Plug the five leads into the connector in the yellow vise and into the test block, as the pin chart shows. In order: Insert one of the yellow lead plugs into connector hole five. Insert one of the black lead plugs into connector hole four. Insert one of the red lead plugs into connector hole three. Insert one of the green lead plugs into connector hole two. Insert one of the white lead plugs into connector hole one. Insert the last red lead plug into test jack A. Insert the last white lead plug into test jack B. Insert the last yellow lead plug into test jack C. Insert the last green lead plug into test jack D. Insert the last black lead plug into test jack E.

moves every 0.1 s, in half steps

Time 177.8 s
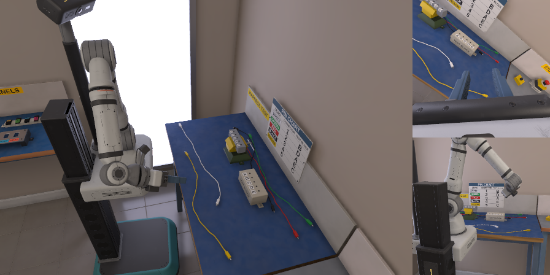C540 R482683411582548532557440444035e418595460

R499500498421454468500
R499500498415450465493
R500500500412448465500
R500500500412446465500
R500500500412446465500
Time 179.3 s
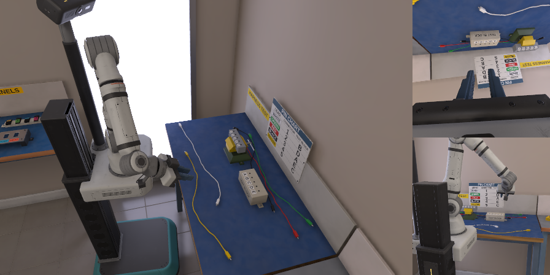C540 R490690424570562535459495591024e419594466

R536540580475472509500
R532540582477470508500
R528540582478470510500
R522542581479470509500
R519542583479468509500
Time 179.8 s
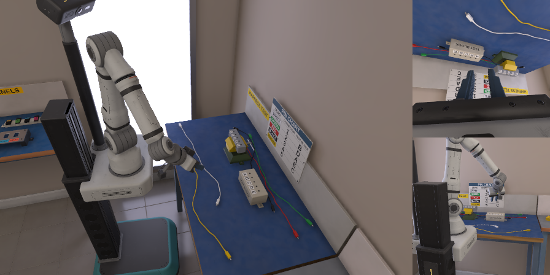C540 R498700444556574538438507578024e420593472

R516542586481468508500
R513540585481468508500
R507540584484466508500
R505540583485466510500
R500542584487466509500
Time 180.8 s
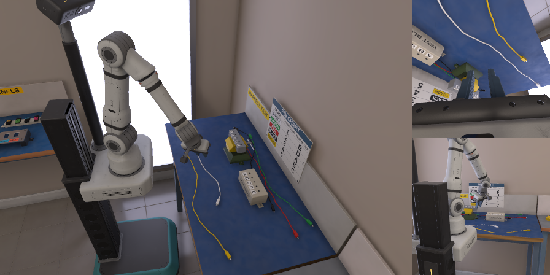C540 R501718478528588539409512539024e429594474

R493494519501492502500
R486492540501482504500
R478504558499474506500
R473522568497470507500
R469532573498468508500
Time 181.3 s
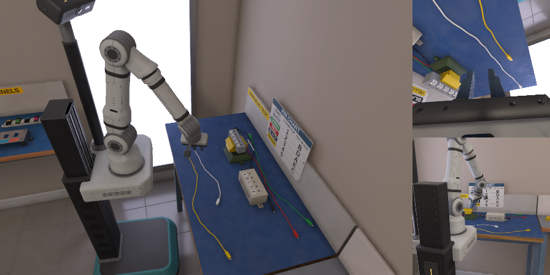C540 R496720492515589542402507519024e430594476

R466532572498468508500
R467534570498468508500
R467536570498466508500
R469538569497466507500
R467540567497466507500
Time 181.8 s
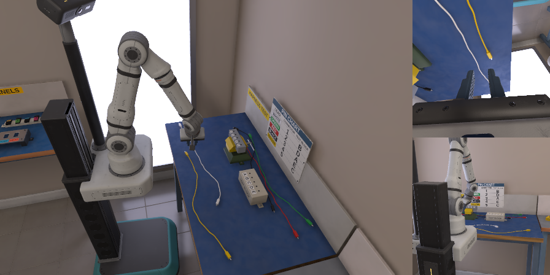C540 R488730511495591541401500488024e441597481

R467544563497468507500
R469548559497468507500
R472554552496468505500
R477556541496472505500
R485552524498480504500
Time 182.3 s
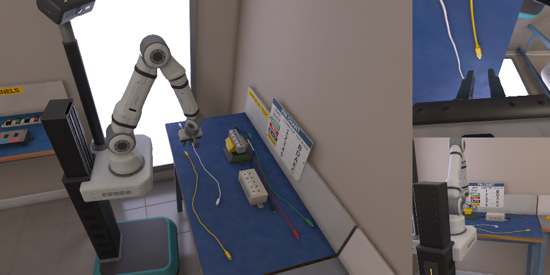C540 R481744525479592534408494461024e457604493

R492542510499486503500
R497524502
hold
R500500500
hold
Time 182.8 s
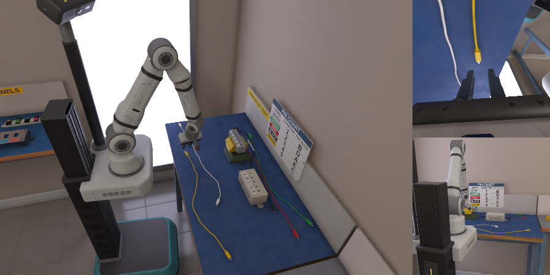C540 R480749526477592533410493457024e463608496

hold
R500510500
R500522500
R501534502
R502540503
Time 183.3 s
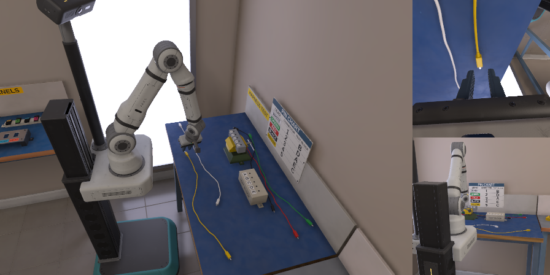C540 R480754526477592533410493457024e467611498

R501536502
R500526500499498498500
R499512498
R500502500500500500500
R500500500
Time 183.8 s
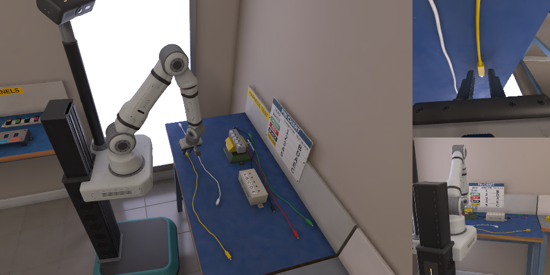C540 R480759527477592533410493457024e472615500

hold
hold
R499508498
R501516497
R502516499
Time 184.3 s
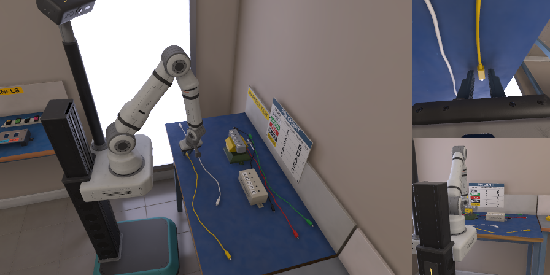C540 R480761526477592533410493457024e474617500

R501512502
R500510500500500500476
R500510500498500501500
hold
hold
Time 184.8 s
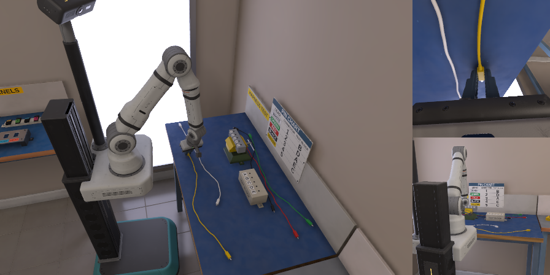C540 R482761527478592533410495457011e475617500

hold
hold
hold
hold
R493488497492496498500
R495468496484494494500
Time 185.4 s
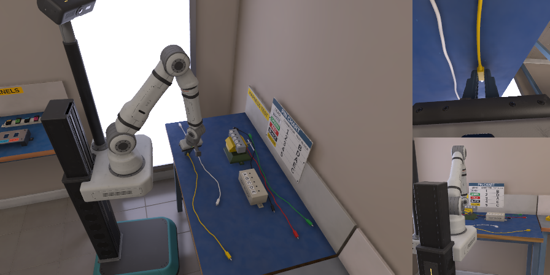C540 R481760526479593529411494455010e473616501

R503452498478490488500
R508446497473486484500
R517446496472486483500
R520448494471486481500
R528452491472486480500
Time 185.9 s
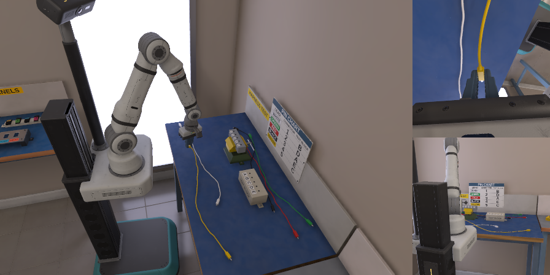C540 R484745525492600503416495446010e455605502

R532454491471486478500
R536458489471486478500
R540460488473486477500
R542462487473488477500
R543464489473488477500
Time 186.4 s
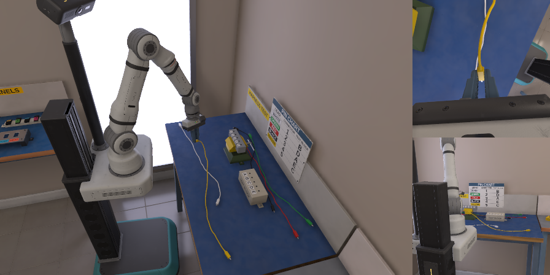C540 R493735522510597480421496438010e445601503

R546466489475486476500
R544468487475486476500
R546470486476486475500
R547470488476486475500
R549472487478488474500
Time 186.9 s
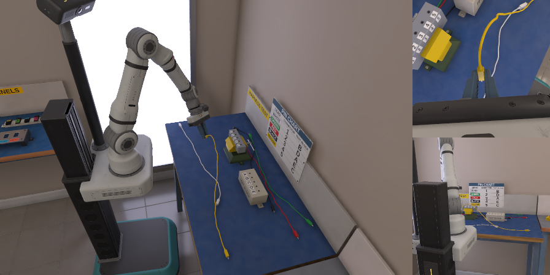C540 R507726519537584460430497429010e444602505

R548472485477488472500
R548474485477486472500
R549474487477486472500
R549476487480486473500
R549478487481486472500
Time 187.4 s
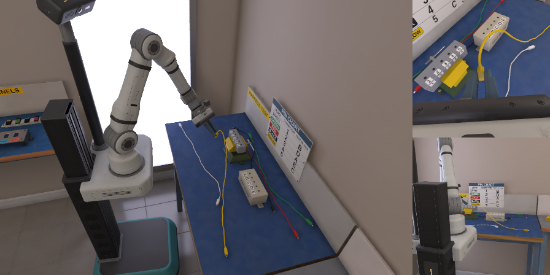C540 R518720515559565451437498422010e447604509

R551480483480488470500
R551486483481488472500
R545498485485490474500
R534508487490492481500
R519508492493494490500
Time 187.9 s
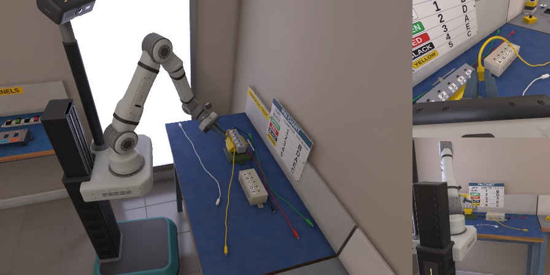C540 R531718510577540450445500416010e456610514

hold
hold
hold
hold
R519500500
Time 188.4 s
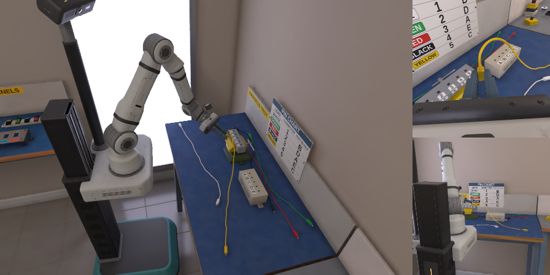C540 R531718510577540450446500416010e457610515

R539500501
R554504502
R563508504
R562512503499500498500
R553516501
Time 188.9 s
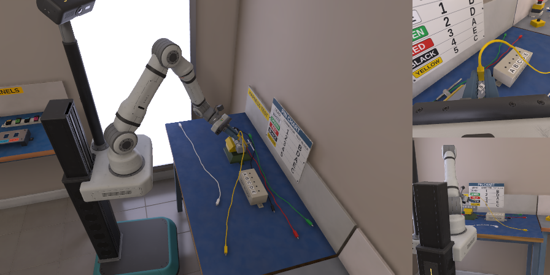C540 R546720511577539450445500416010e464615515

R535520503
R518520502
R506512501
hold
R500500500
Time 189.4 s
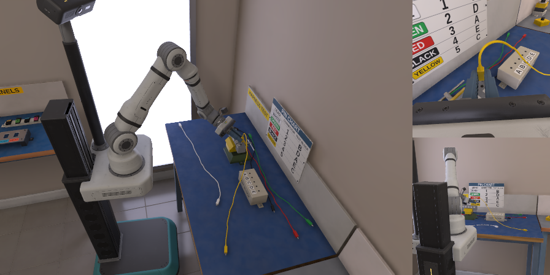C540 R551723511577539450446500416010e469619516

hold
hold
hold
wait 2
R498504501
R497510502
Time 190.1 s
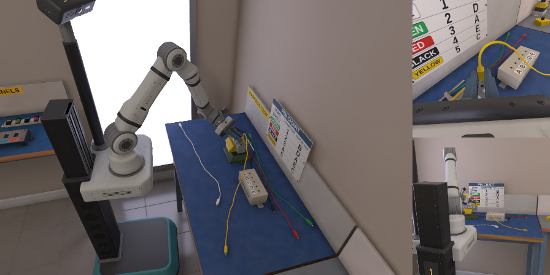C540 R551724511577539450446500416010e469619516

R498512504
R499512503
R500512500
R499514498
R499516498
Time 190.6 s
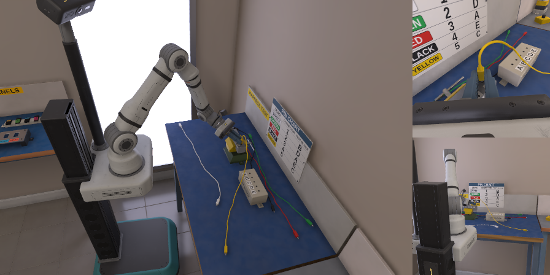C540 R550727511577538450446500416010e471621518

R500520500501500502500
R502518499
R502514499
R502512499
hold
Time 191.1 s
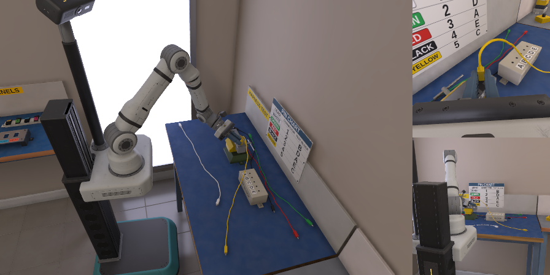C540 R550729511578538450445501416010e472623519

hold
R502516499
R502520499
R502522499
hold
R502516499
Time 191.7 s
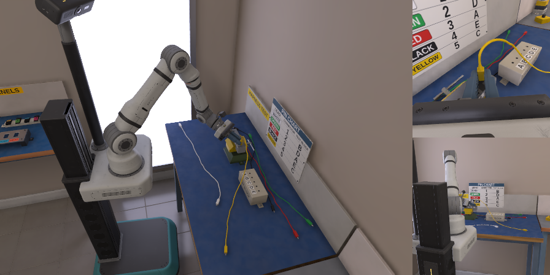C540 R550729511578537449445501416010e473623519

R502508499
R502502499
R502496499
R502494499
hold
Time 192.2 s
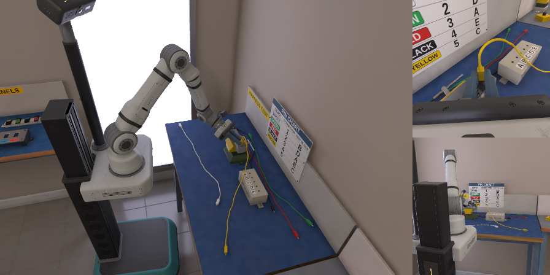C540 R550729511577540450446500416010e472622518

hold
R502506499
R502514499
R502516499
hold
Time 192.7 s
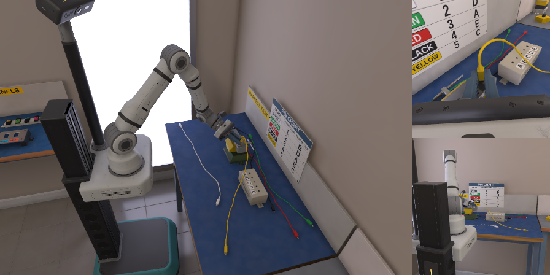C540 R550729511578538450445501416010e473623519

R502510499
R502504499501500504514
hold
hold
hold
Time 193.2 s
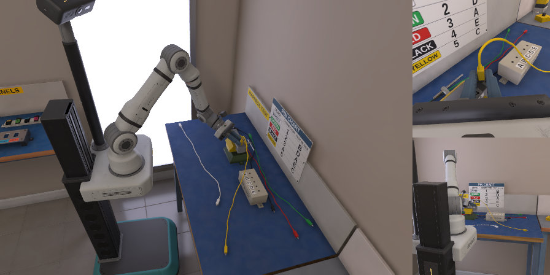C540 R550729511577539450445500416015e472623518

hold
hold
R499500503
R488492510
R476478518501500502500
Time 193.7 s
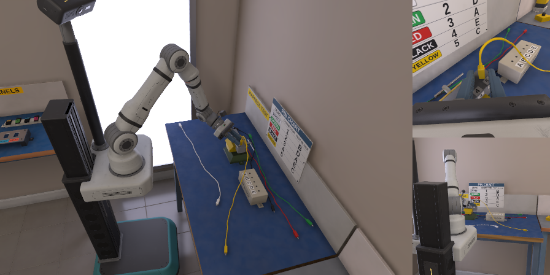C540 R549729512577539450445500416024e471622519

R471460521506500508500
R478450524512500518500
R485454536518502527500
R491466552520502530500
R497486564519502533500
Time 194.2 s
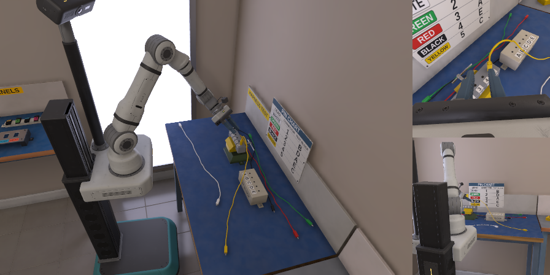C540 R544717523566561456445500417024e459611513

R504502567520502534500
R508512567522502533500
R507516565521502532500
R507520565521502532500
R509524564523502531500
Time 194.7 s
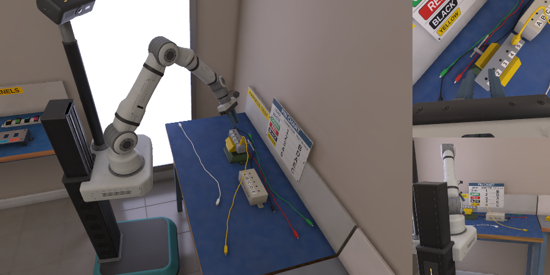C540 R546721541544585470443500418024e462613515

R509526561523502531500
R511526560522502533500
R509528561522502533500
R509530561523502531500
R511530560523502531500
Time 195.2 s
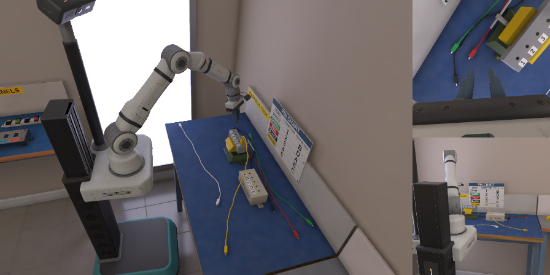C540 R549728558516598488442500419024e472623519

R510532558524502532500
R510534558524502532500
R510536558523502531500
R510538556523502531500
R508540552523502531500
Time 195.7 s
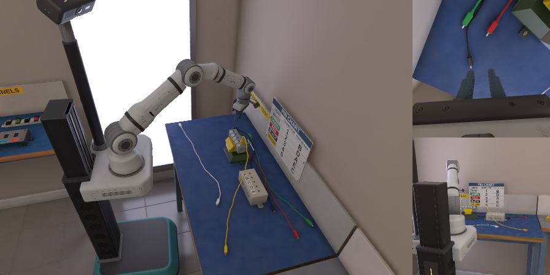C540 R552738573487599509441500419024e486640523

R508544545521502529500
R507548536520502527500
R505548526516502521500
R502544513510502512500
R499526506
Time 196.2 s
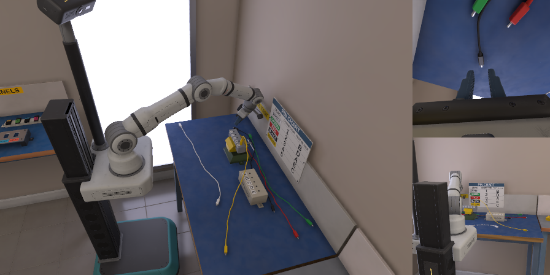C540 R554749581470592523440500420024e496661525

R498508501501500502500
hold
hold
R498510501
R495524503
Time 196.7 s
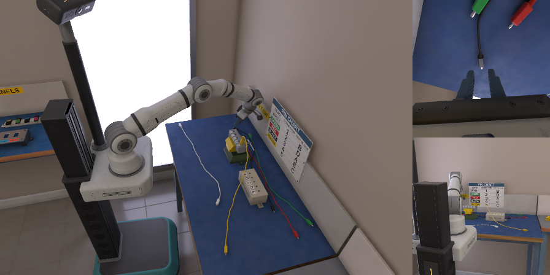C540 R553752581469592523440500420024e497662525

R493536504500502500500
R494538502
R496534501
R498528501
R498522501
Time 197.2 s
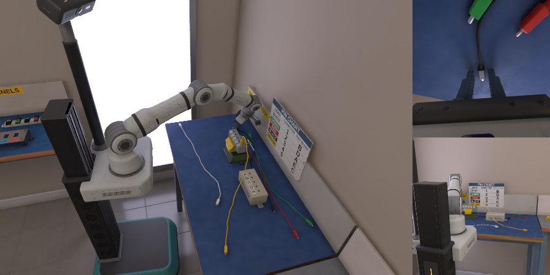C540 R552760582469592523439500421024e498667526

R499516498
R499512498
R499512498500500500476
hold
hold
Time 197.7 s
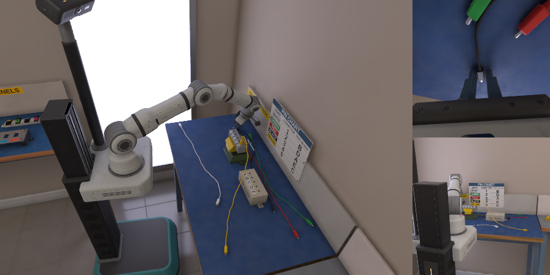C540 R552761581469592524439500421012e498667526

hold
hold
hold
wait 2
R503488501494500494500
R507462500490500488500
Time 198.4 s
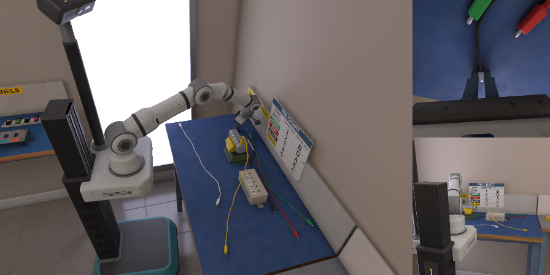C540 R552760581470593522439500421010e497666526

R514434496486500478500
R519424490481498474500
R527426487479496471500
R531432482479498471500
R531432475477498469500
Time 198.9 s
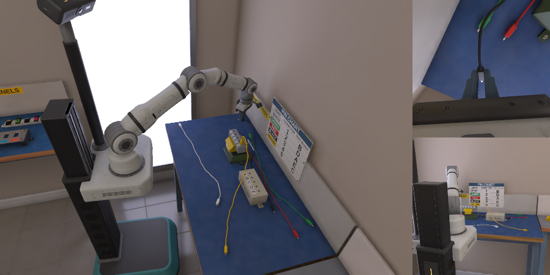C540 R559740578496600504440500420010e490651528

R530434469477498469500
R528438462479498471500
R526440456479498471500
R520442451477498469500
R515446447477498469500
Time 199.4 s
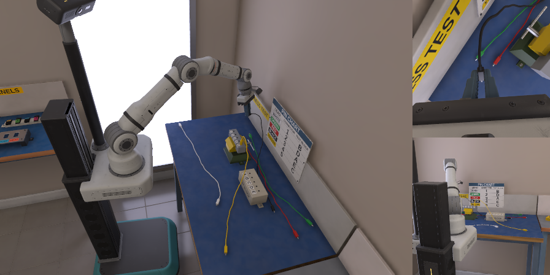C540 R566724566523596484442500419010e482637526

R508452440479498471500
R502458434479498471500
R495464431479498468500
R488470431479498468500
R480478429479498471500
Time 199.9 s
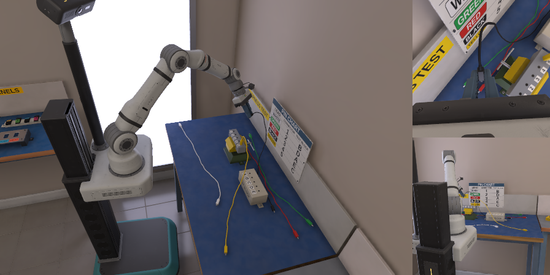C540 R565714548549581467443501418010e472623520

R474486428479498471500
R468492430477498469500
R464498430479498468500
R460506433480498470500
R460514435480498470500
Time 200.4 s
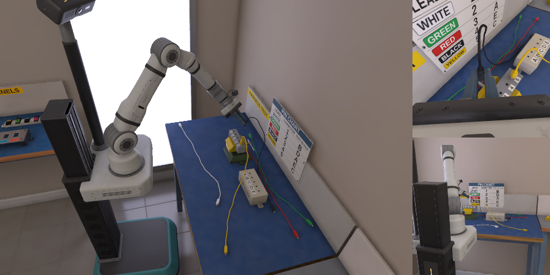C540 R555714529569557455445500417010e463615517

R460524440481500472500
R465532447483500475500
R477536458488498482500
R490534471
R499520484
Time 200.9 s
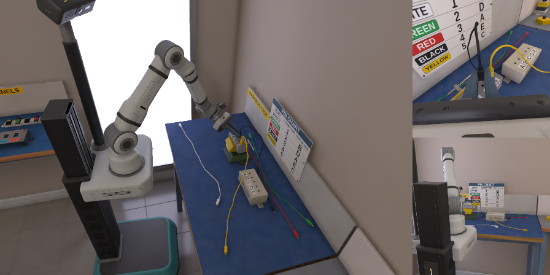C540 R548722518577539450446500416010e466619519

R501506494500502500500
R500500500
hold
hold
hold
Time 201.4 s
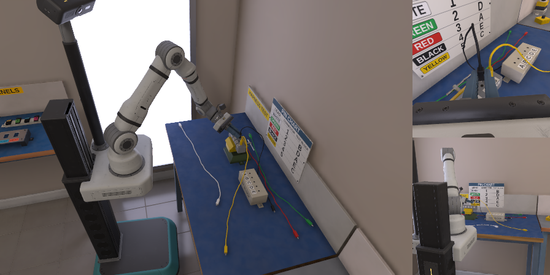C540 R549723518577539450445500416010e467619519

hold
hold
hold
hold
R500506500
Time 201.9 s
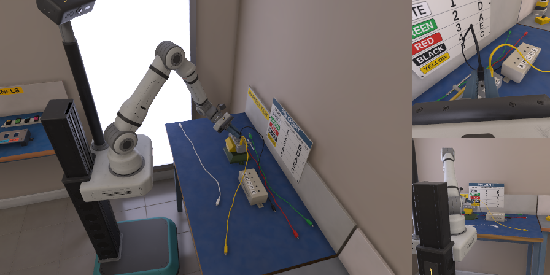C540 R549723518577540450445500416010e467619519

R501514502
R501516502
R498514501
R497512499
R500514500
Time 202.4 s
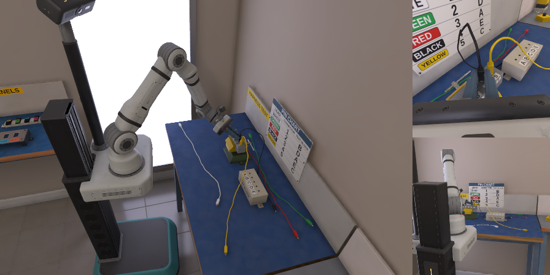C540 R549727518577539450445500416010e469622521

R500518500
R500522500
R500526500
R502528499
R502526499
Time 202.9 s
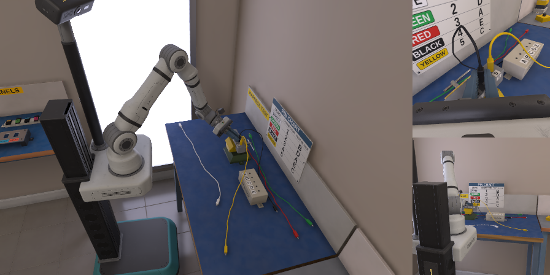C540 R548729518578537449445501417010e471624523

hold
R502518499
R502510499
R502504499
R502498499
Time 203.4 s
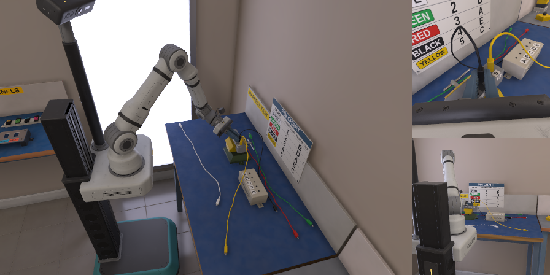C540 R549729518577539449445500416010e470623522

hold
R500496500500500500500
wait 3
R500494500
hold
hold
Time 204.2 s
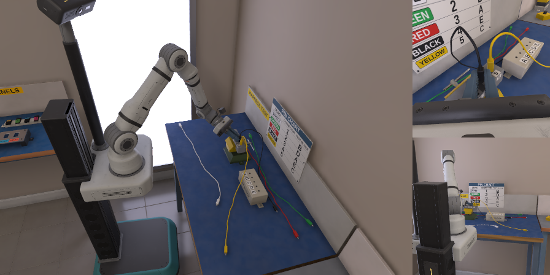C540 R549729518577540450445500416010e470623522

R500506500
R500516500
R500518500
hold
R502512499
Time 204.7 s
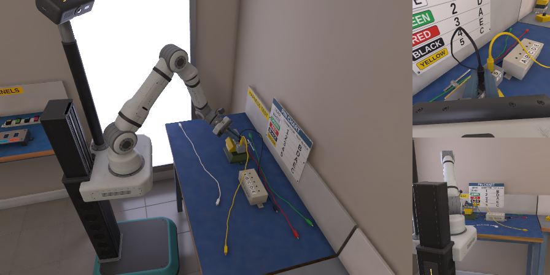C540 R548729518578537449445501417010e471624523

R502506499501498504514
R502504499
hold
hold
R497500502
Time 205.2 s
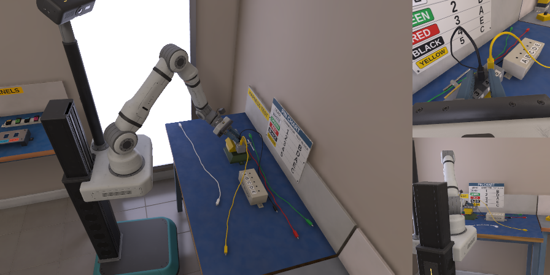C540 R549729518577539450445500416024e471623522

R485492510
R473478518
R469454523502502503500
R473438525506506508500
R483444528509510518500
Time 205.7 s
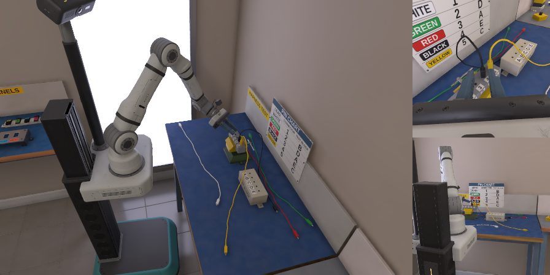C540 R542719523574544449443500418024e462617521

R495462532512514526500
R505482537517516529500
R511496538520516530500
R515506538520516530500
R519514536520518527500
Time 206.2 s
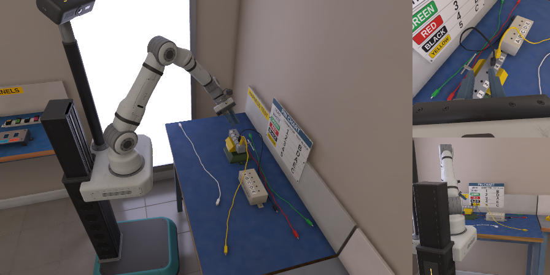C540 R545716534551570450432496426024e460614518

R519518533520518527500
R518520531522518526500
R518522531524518525500
R517524529524518525500
R519524528524518525500
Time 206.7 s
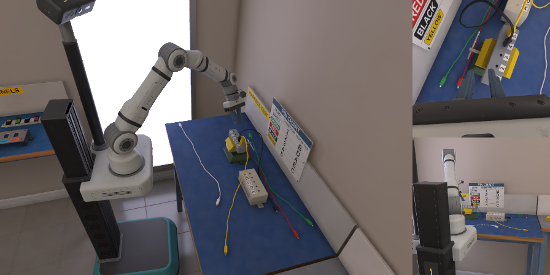C540 R550722542524588460422493438024e470621519

R518524527525518524500
R518526527527518523500
R518526527526518521500
R519528526526518521500
R517528525526518521500
